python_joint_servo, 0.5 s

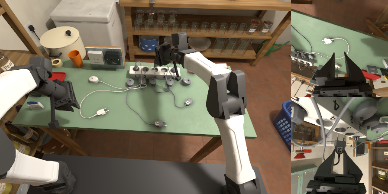R joints 20 53 56 13 68 -10, 663 -26 934, 62 61 -49, -68 73 5, 26. L joints -15 -3 117 51 77 7, 338 329 938, 31 -15 -94, -31 92 -25, 29. Camera 26 4 1496, 57 3 -82, 6 -100 0
right.servo_j([0.341, 0.931, 0.972, 0.223, 1.189, -0.171])
right.gripper.move(0.026)
left.servo_j([-0.258, -0.055, 2.041, 0.885, 1.347, 0.127])
left.gripper.move(0.029)

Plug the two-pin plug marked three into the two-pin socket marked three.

right.servo_j([0.351, 0.940, 0.979, 0.212, 1.199, -0.216])
right.gripper.move(0.016)
